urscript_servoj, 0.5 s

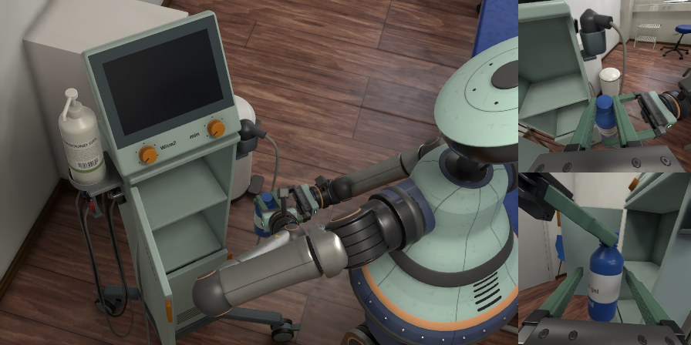R joints 41 -2 -101 37 24 46 -153, 410 183 849, 16 99 -3, 99 -16 -1, 80. L joints 34 62 -89 126 -29 -52 -86, 411 181 917, 83 -25 -51, -28 -96 1, 28. Torso joints 449. Camera -436 805 2414, 49 -35 -80, -51 -86 5
servoj([0.7223, -0.0374, -1.7705, 0.6378, 0.4170, 0.8048, -2.6659]) # right
rq_move(0) # right
servoj([0.5992, 1.0900, -1.5480, 2.2040, -0.4978, -0.9037, -1.5049]) # left
rq_move(166) # left
set_torso([0.449])

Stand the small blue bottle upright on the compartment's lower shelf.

servoj([0.7201, 0.1440, -1.7458, 0.8548, 0.3996, 0.7720, -2.7010]) # right
servoj([0.5983, 1.0920, -1.5468, 2.2022, -0.5018, -0.9001, -1.5014]) # left
rq_move(183) # left
